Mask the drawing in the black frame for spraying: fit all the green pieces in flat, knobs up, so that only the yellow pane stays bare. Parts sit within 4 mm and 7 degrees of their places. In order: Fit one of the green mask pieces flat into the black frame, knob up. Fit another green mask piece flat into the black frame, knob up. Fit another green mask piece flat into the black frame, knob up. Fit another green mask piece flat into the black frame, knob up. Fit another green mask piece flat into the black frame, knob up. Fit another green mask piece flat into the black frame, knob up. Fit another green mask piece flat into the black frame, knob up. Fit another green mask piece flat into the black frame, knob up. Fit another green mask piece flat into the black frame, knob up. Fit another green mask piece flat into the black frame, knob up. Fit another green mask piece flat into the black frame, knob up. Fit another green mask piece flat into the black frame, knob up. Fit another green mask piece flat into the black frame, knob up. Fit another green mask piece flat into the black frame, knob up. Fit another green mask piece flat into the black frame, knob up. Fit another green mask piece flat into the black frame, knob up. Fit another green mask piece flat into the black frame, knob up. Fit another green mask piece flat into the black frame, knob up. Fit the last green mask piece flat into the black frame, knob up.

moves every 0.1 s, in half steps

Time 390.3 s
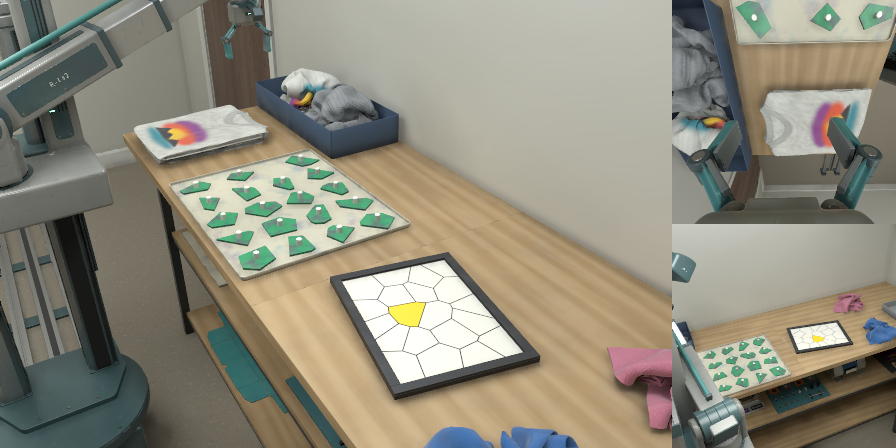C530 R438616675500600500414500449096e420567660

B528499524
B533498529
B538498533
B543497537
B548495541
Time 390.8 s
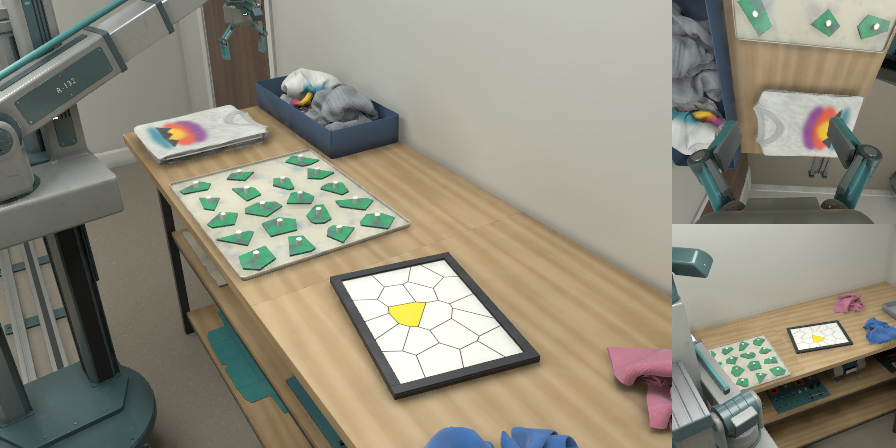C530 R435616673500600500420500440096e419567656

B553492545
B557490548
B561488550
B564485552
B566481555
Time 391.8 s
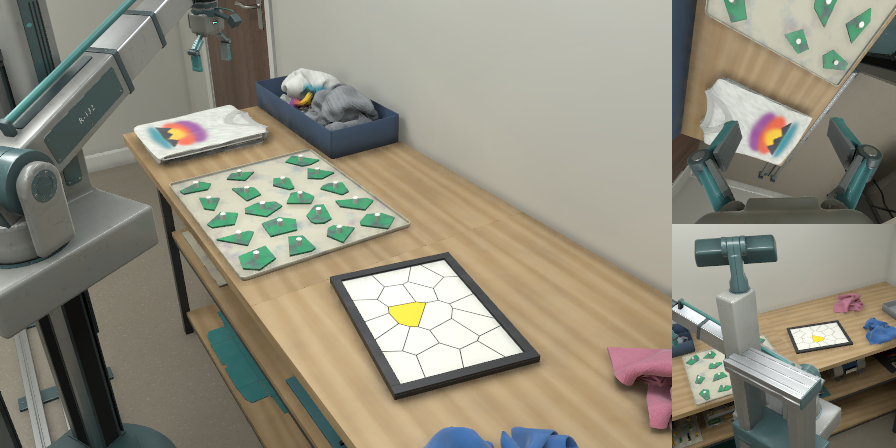C530 R416616651500600500449500414096e408567629

B565462559
B562460558
B558459557
B554458555
B550458553
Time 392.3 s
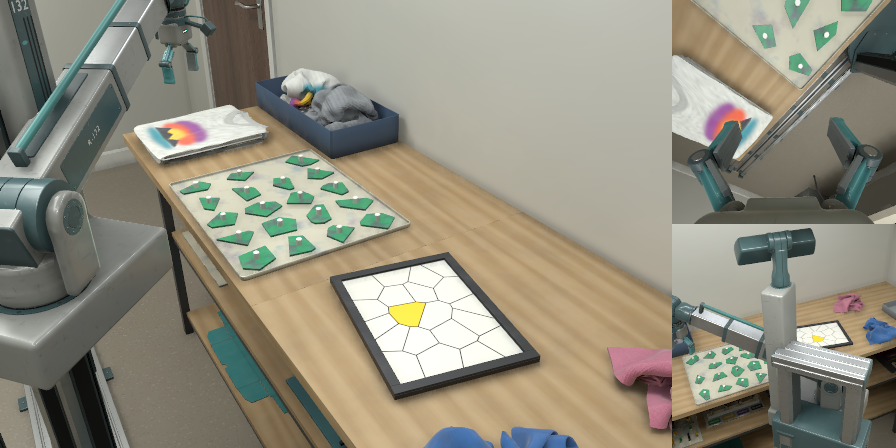C530 R401616629500600500469500405096e398567605

B546458551
B541459548
B537460545
B532463541
B528466538
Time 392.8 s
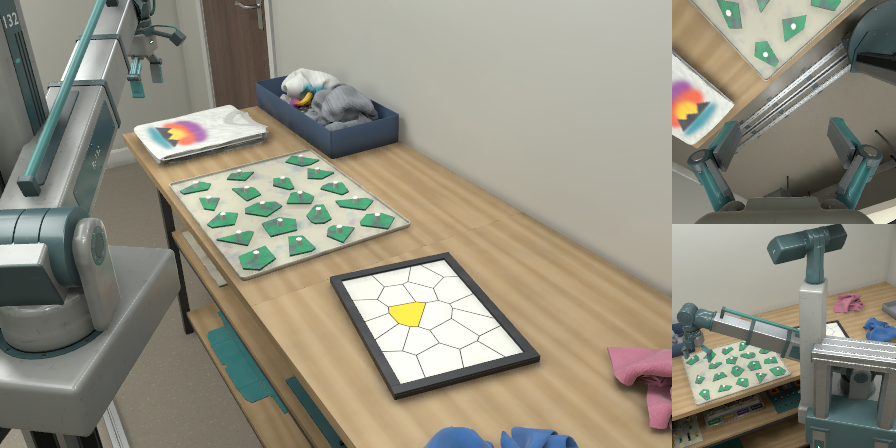C530 R387616606500600500485500401096e388567582

B524469534
B520473530
B516477525
B512481520
B509485515
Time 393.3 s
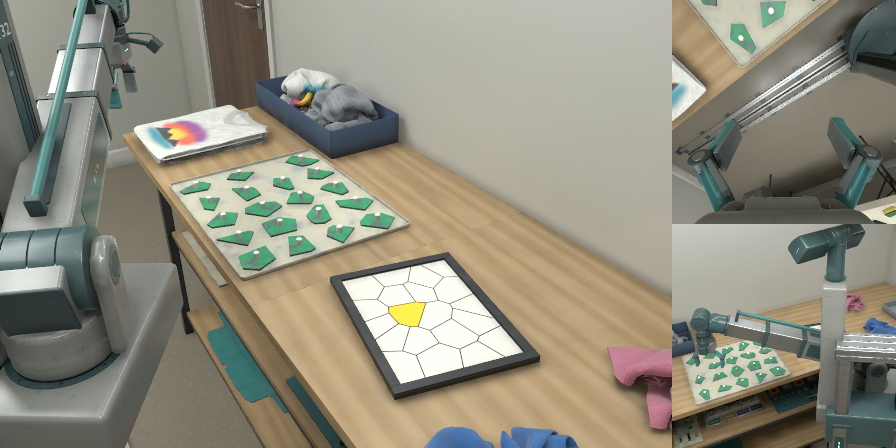C530 R378616591500600500496500400096e381567568

B506490511
B503495506
hold
hold
hold
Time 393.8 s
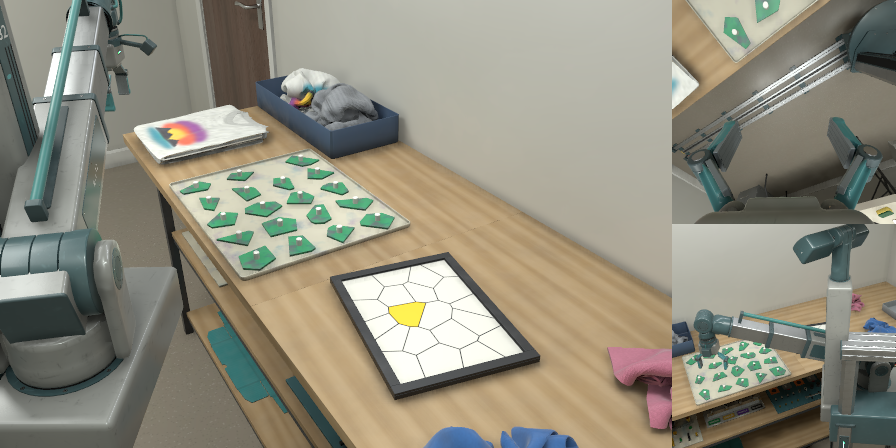C530 R376616588500600500498500400096e380567565

hold
R509510501500500500493
R521522503500500500476
R544544508
R566564514500500500460
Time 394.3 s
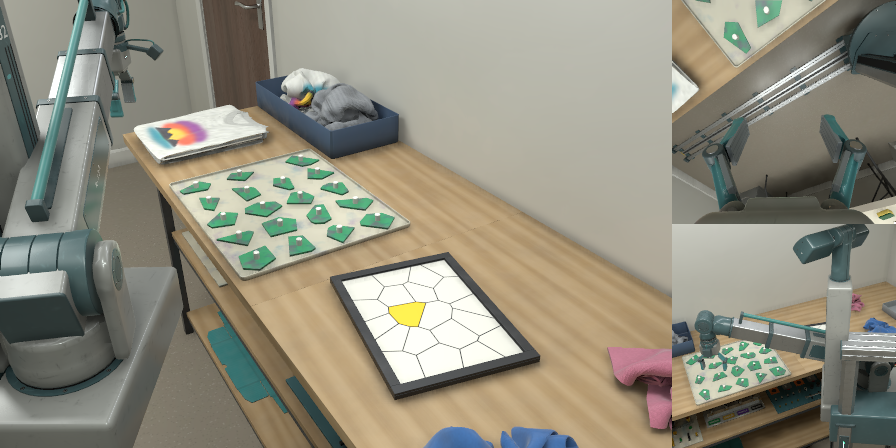C530 R380620589500600500498500400076e382570565

R592588518500500500468
R615606522500500500464
R630622525
R634630525500500500486
R622630522
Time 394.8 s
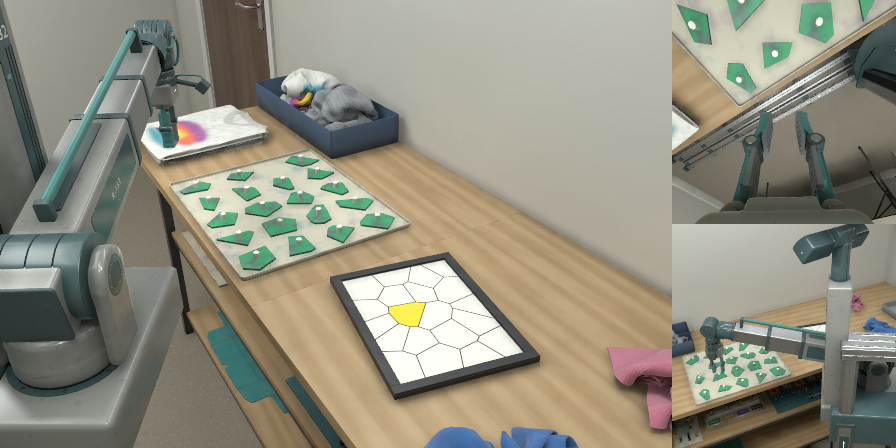C530 R403642593499600500498499400026e401587569

R604626518
R578612514501500498500
R553598509
R530574504
R515552502
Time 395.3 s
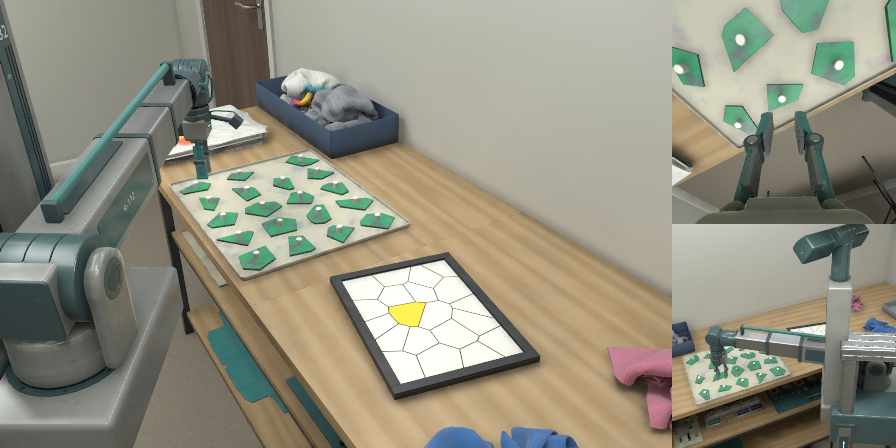C530 R416662596500600500498500400026e414606571

R504528500
R500514500
hold
hold
R500500500
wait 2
R500508500
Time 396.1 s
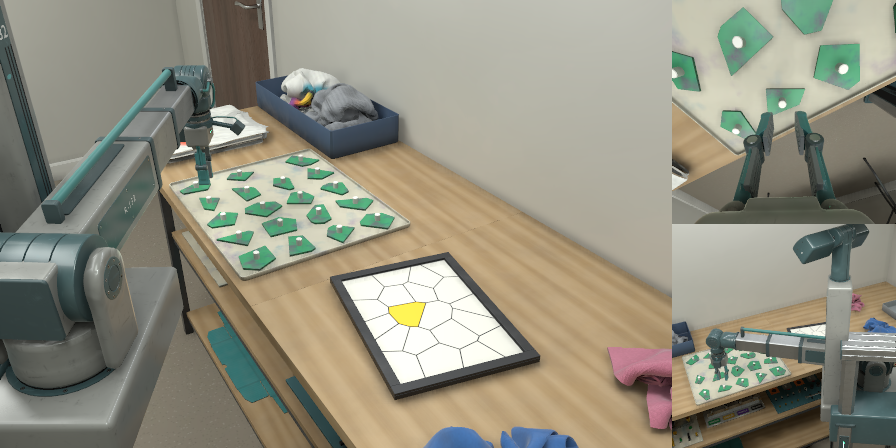C530 R416665596500600500498500400026e414609571

R499516502
R499526502
R498534503
R498540503
R499542502
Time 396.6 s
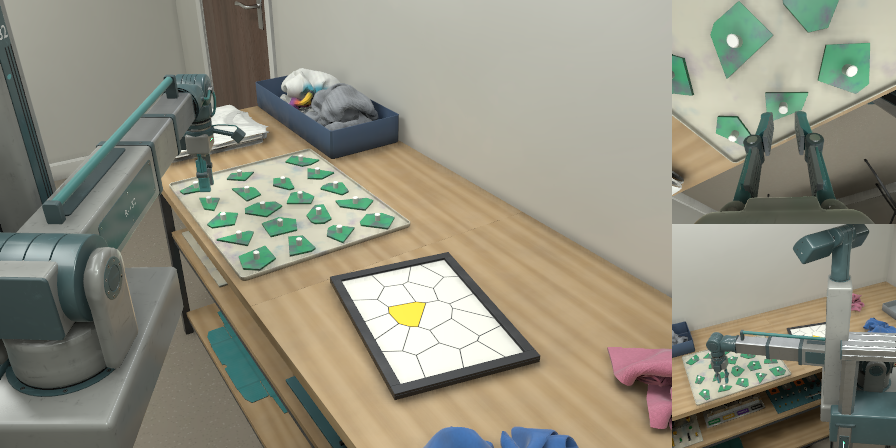C530 R416671596500600500498500400026e414614571

R499542502
R500540500
R500534500
R500526500
hold
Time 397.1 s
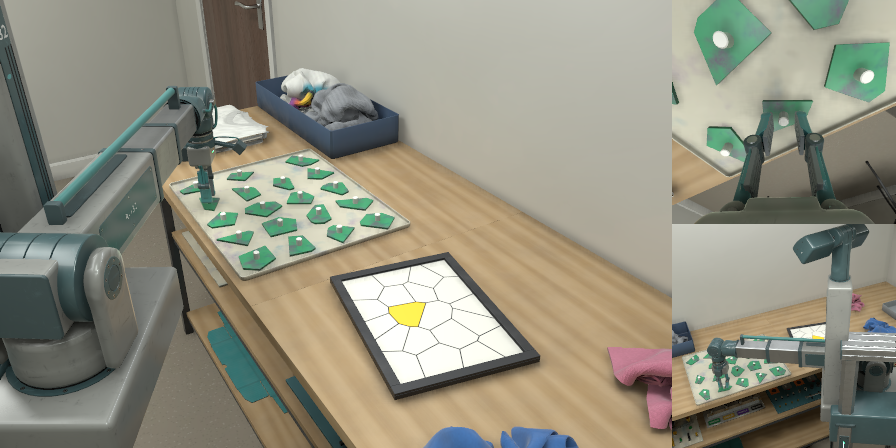C530 R416678596500600500498500400026e414620572

hold
hold
R500502500500500500475
hold
hold
hold
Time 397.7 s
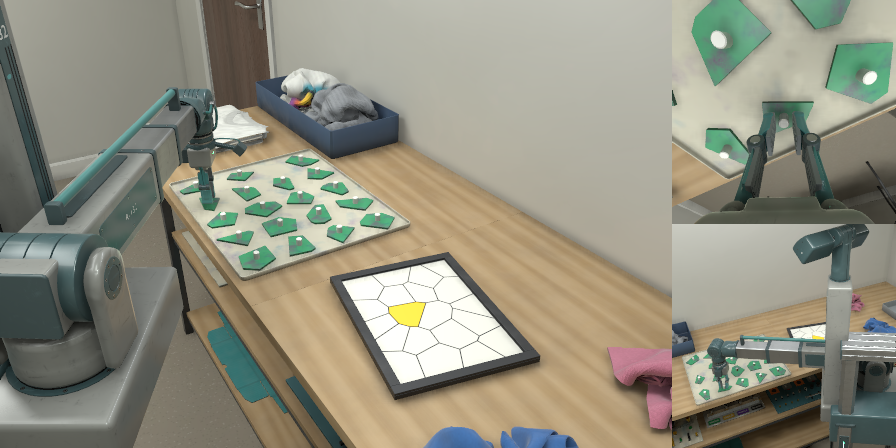C530 R416678596500600500498500400015e414621572

hold
hold
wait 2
R500490500
R500480500
R507464497
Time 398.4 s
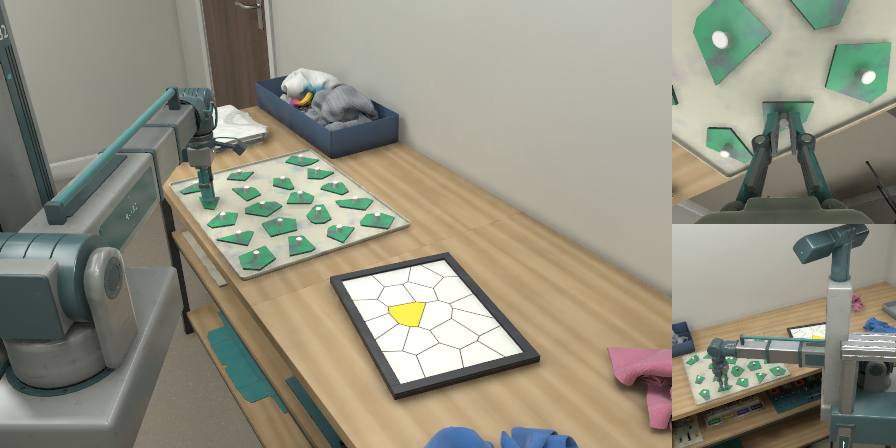C530 R416677596500600500498500400012e414620572

R514454492
R533452480500498500500
R554460465500496500500
R586476447500492500500
R611486432500490500500
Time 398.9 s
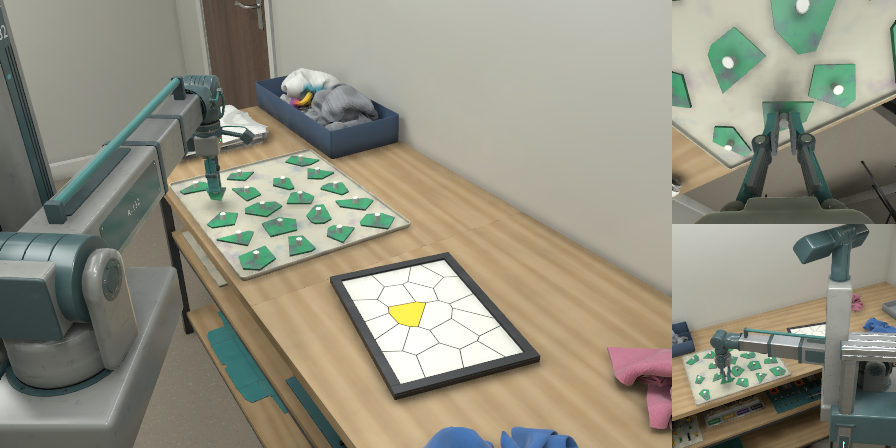C530 R423669592500600500500500400012e420613567

R631496418500488500500
R642498411500488500500
R647500407500488500500
R650500406498488499500
R651500404499488497500
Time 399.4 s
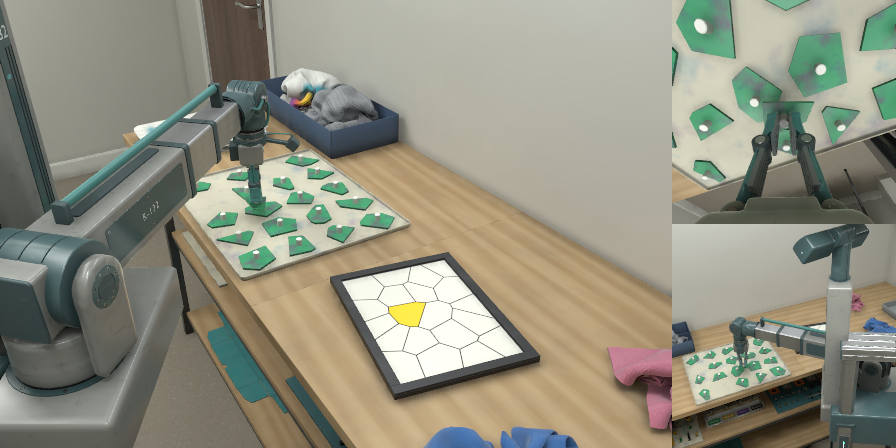C530 R451669575499600500508501400012e443612551

R651500404499488497500
R651500404499488497500
R653500405498488499500
R653500405498488499500
R653500405498488499500
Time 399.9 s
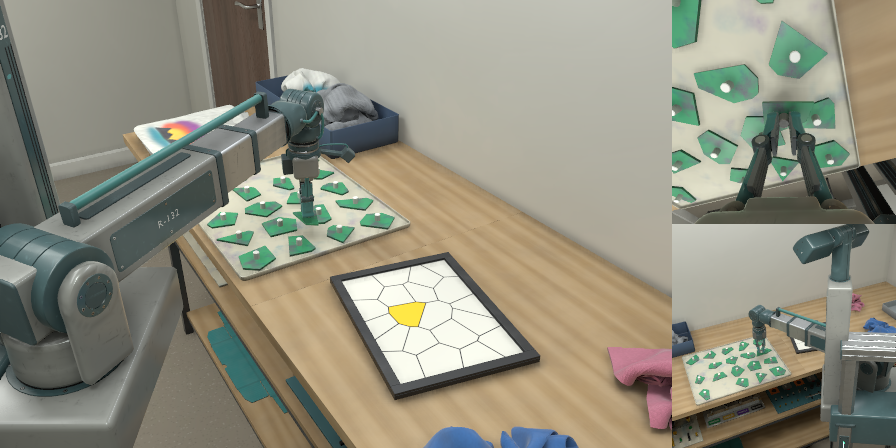C530 R481669556499600500516500401012e468612535

R651500404500488500500
R651500404501488498500
R653500405499488497500
R653500405499488497500
R653500405498488499500
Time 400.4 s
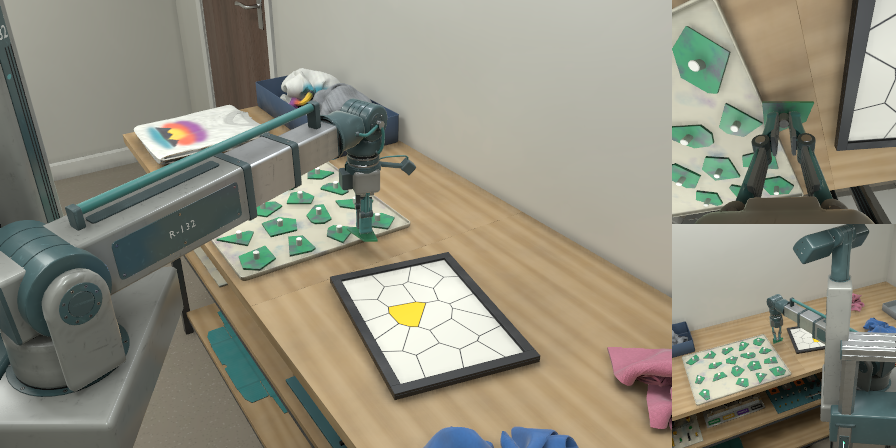C530 R511669538500600500524501403012e494612519

R650500406498488499500
R643502409498490499500
R631504418498490499500
R608508432500492500500
R583510447500494500500
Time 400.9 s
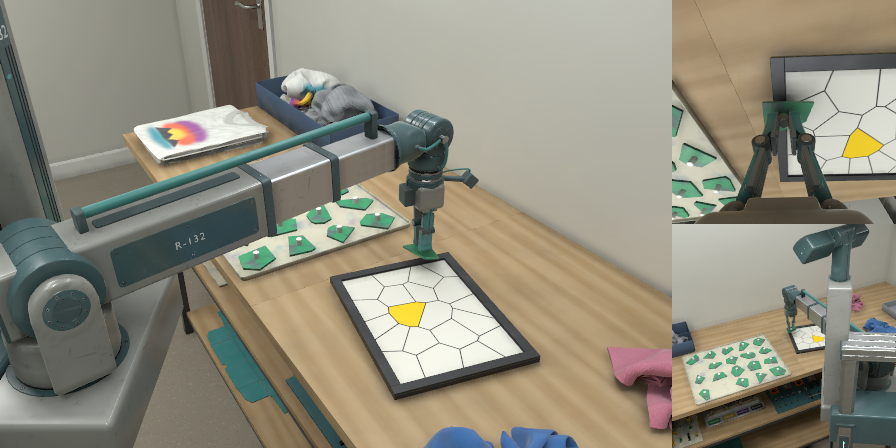C530 R538669520499600500531500405012e518613506

R553510466
R530508481499498497500
hold
R507502497
hold
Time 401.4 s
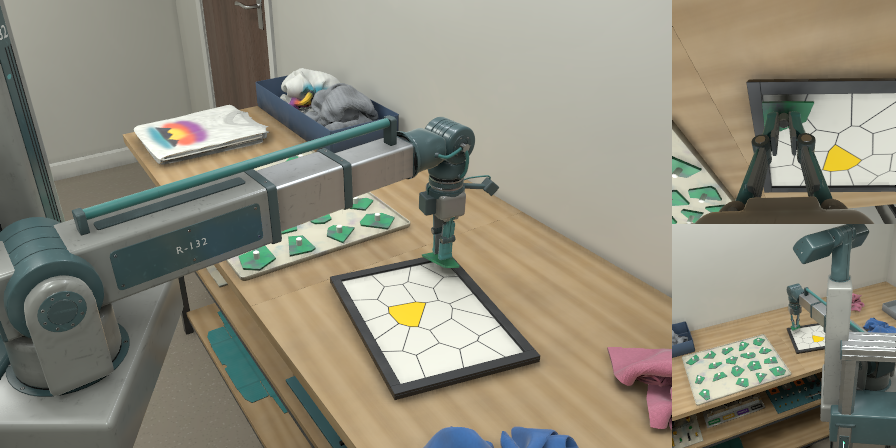C530 R545671516500600500533500406012e524614502

hold
R500500500
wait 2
R499506502500498500500
R496514502
R496520502
R496522502
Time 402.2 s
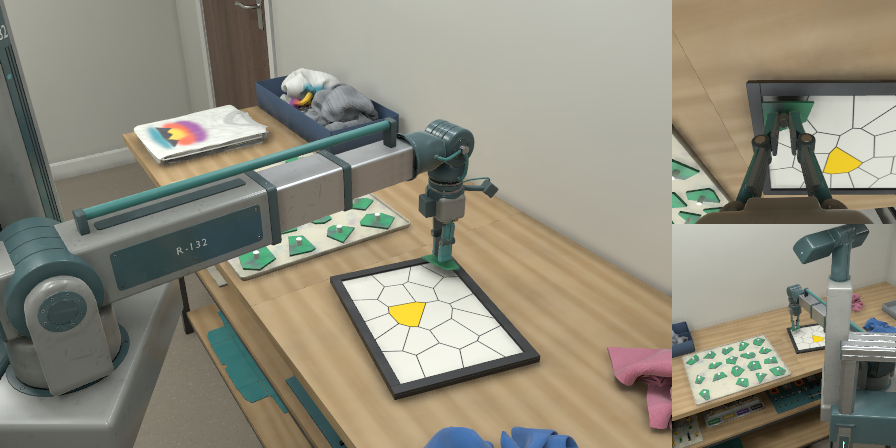C530 R545672516500600500534500406012e524616502

R499520502
R499520502
R501516503
R501512503
R502508504
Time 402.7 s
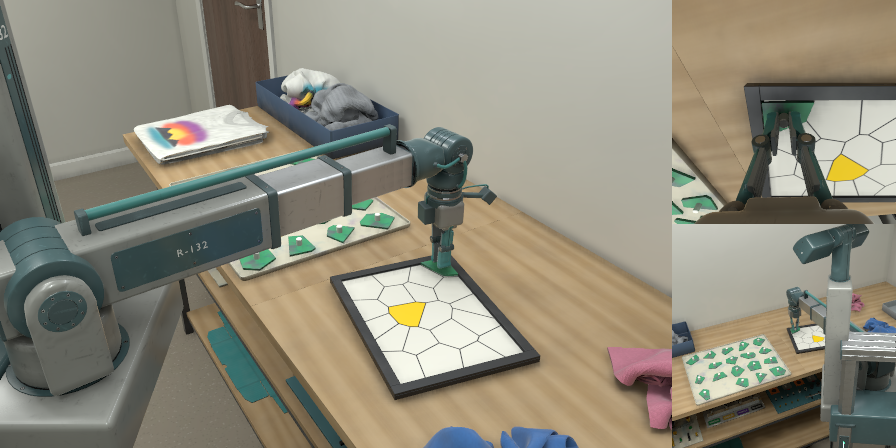C530 R545676517500600500534500406012e524619503

hold
R502504501
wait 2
R500504500500500500510
R500504500500500500509
hold
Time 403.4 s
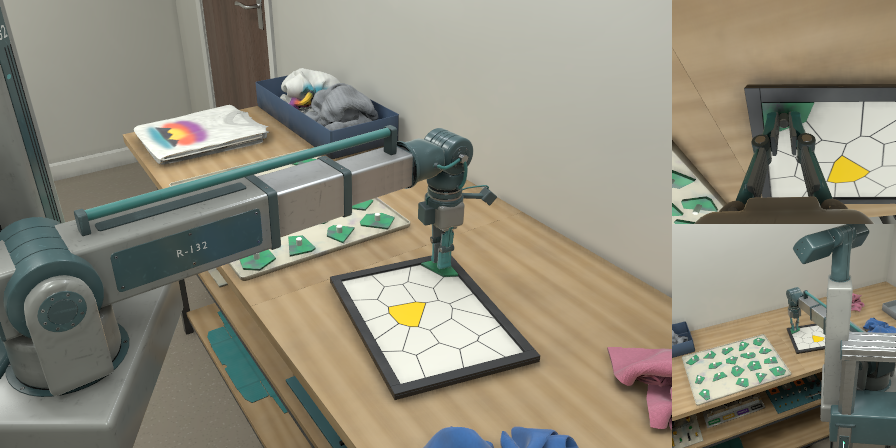C530 R545677517500600500534500406014e524619503

hold
hold
hold
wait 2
R500492500
R500482500
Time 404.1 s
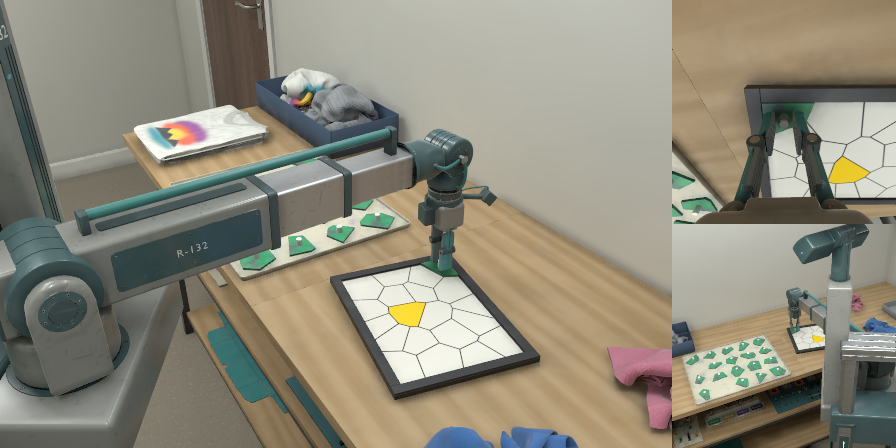C530 R545676517500600500534500406021e524619503

R496470502
R487460506
R468462518500498500500
R446468531500496500500
R419478549500494500500
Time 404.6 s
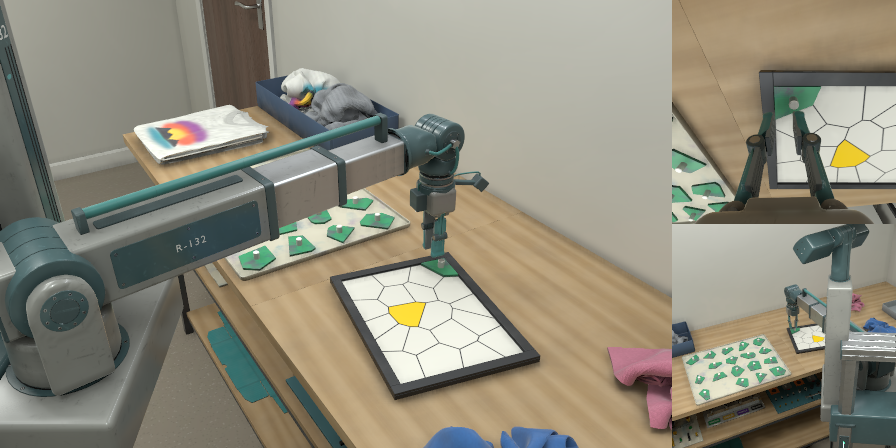C530 R539670520501600500535500406021e520614505

R395488563500494500503
R375496572499492502503
R364500579499492502500
R357500582502492501500
R355500586502492501500
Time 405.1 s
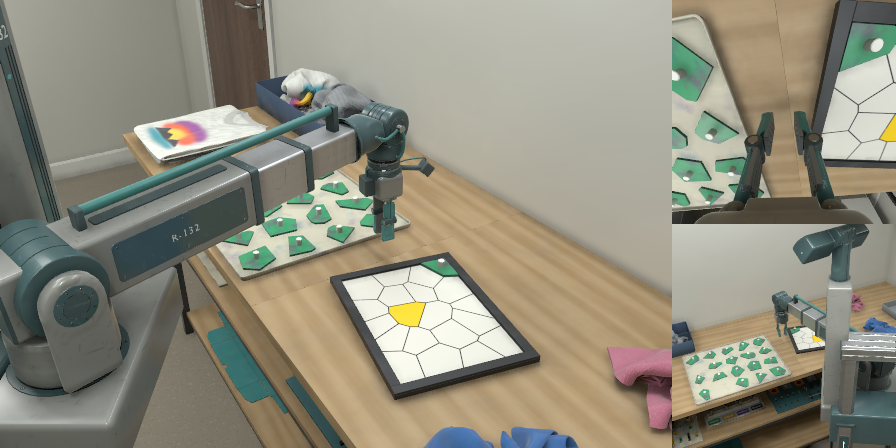C530 R515669535500600500539500408024e499612516

R353500585502492501500
R353500585500490500500
R354500583500490500500
R354500583502490501500
R356500584501492503500
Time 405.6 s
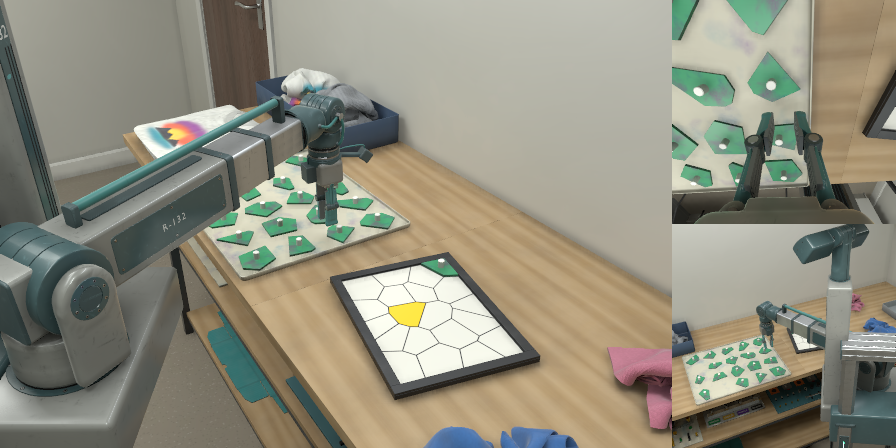C530 R486669551501600500545499411024e474612529

R363502581501492503503
R377504573
R396510561502494501500
R422516544
R446520531502496501500
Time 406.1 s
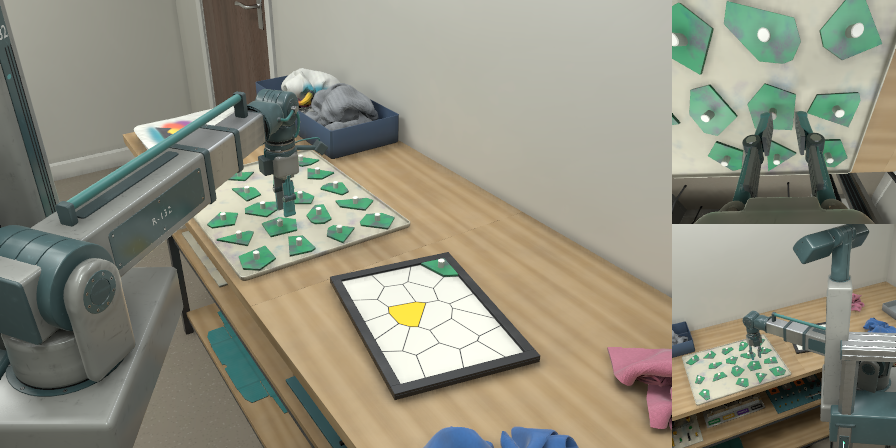C530 R464670564501600500549500413027e455614541

R469520516
R485518510
hold
R499506502
hold
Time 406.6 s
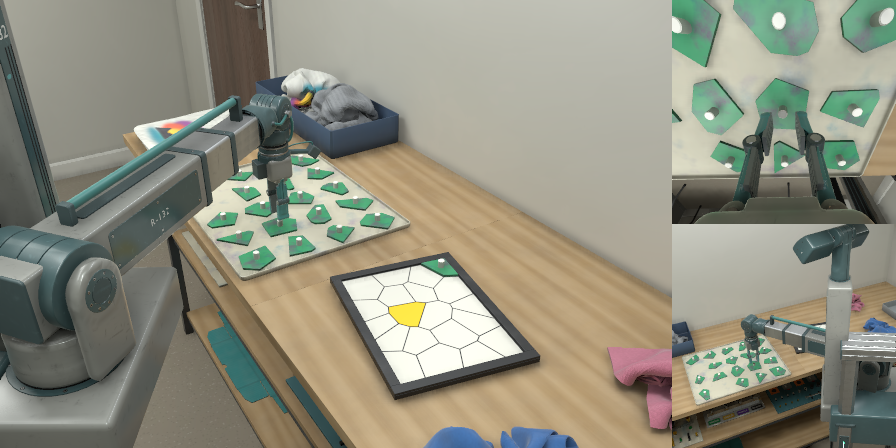C530 R461673566500600500549500413027e452616542

hold
R500510500
R499520502
R499528502
R499530502
R499524502
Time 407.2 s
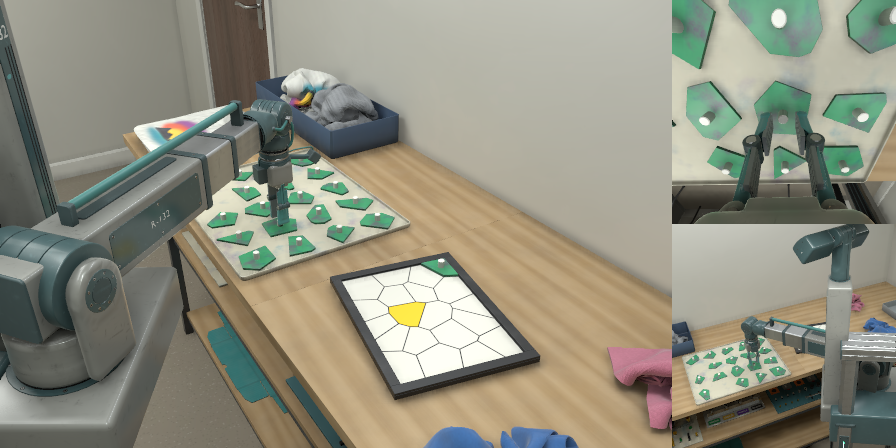C530 R461677566500600500549500413027e452619543

R499516502
hold
R500504500
hold
R500502500500500500473
R500500500
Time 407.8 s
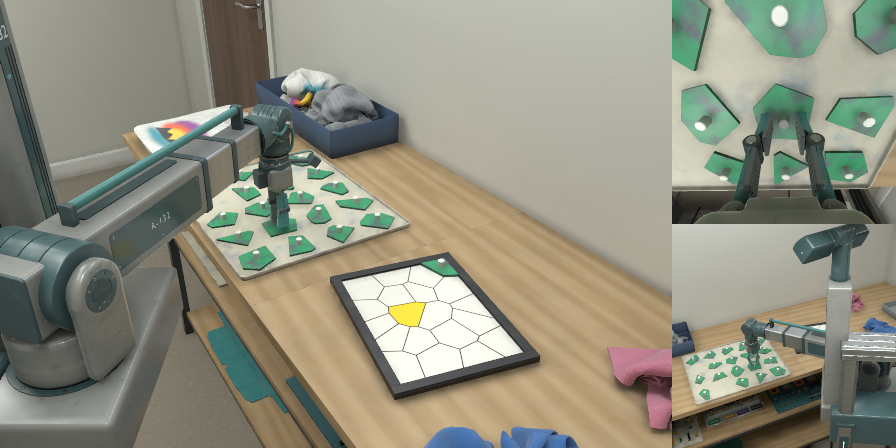C530 R461679566500600500549500413027e452621543

hold
hold
hold
hold
hold
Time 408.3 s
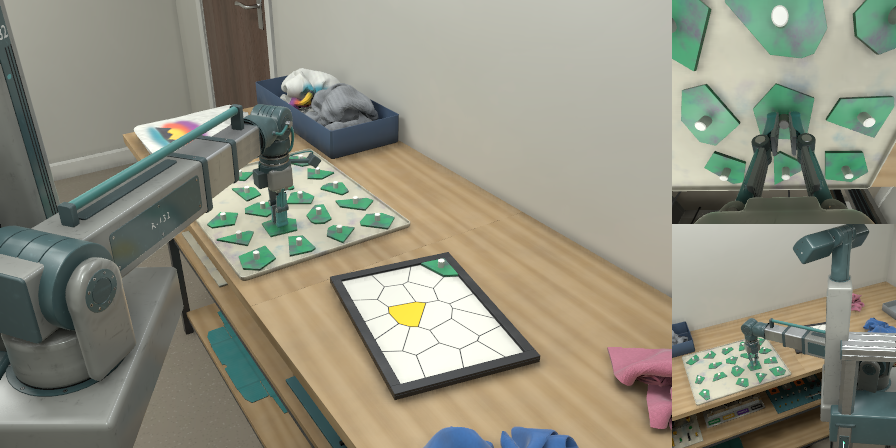C530 R461679566500600500549500413012e452621543

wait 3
R500490500
R501480498
R503464495500504500500
R510452487500510500500
R522450471500522500500
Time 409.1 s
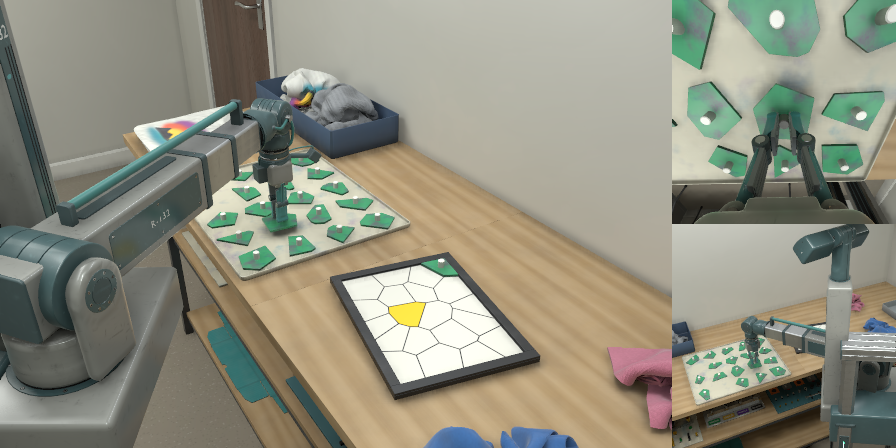C530 R462674565500600501548500412012e452617542

R535458449500538500500
R555474421500558500500
R572486396500576500500
R586496377497590501500
R592500366497600501500
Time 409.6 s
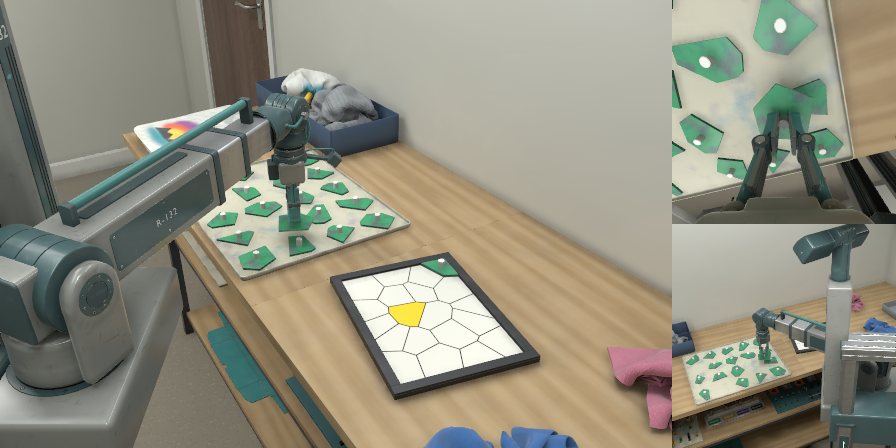C530 R473669550500600501511501401012e461613528

R598500361498604499500
R599500359498606499500
R600500357498606499500
R596500359498606499500
R592502366498600499500
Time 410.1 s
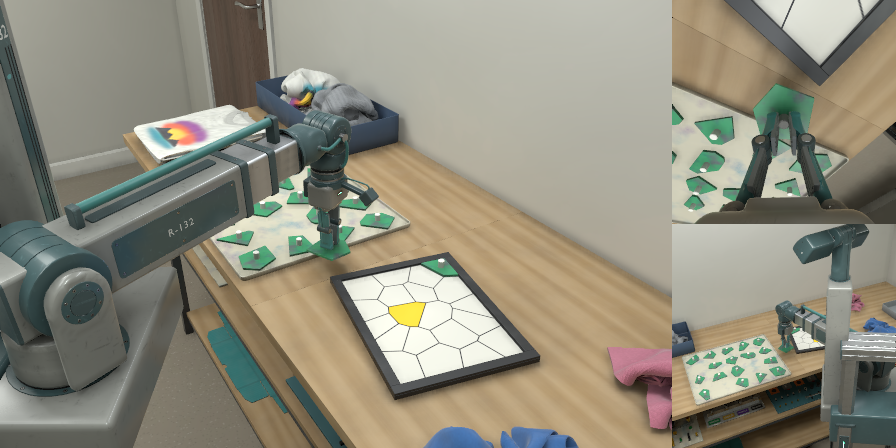C530 R492669522499600500443500418012e476613504

R585504378499592497500
R571510398499576497500
R555512421498558499500
R535512449498538499500
R521510473500522500500
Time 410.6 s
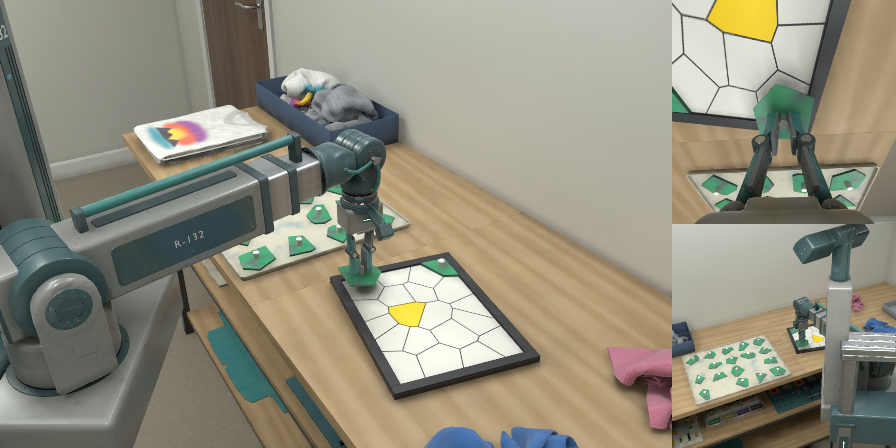C530 R505670503500600500410500456012e486614488

R510506487
R503502495500504500500
R501500498
hold
hold
R499506502
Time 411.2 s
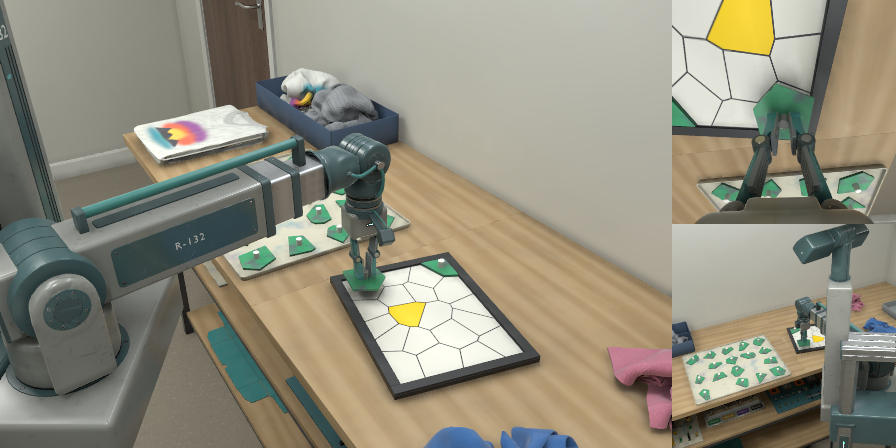C530 R506671501500600500408500460012e487615486

R500514504
R500518504
R500520504
R499520502
R500520500
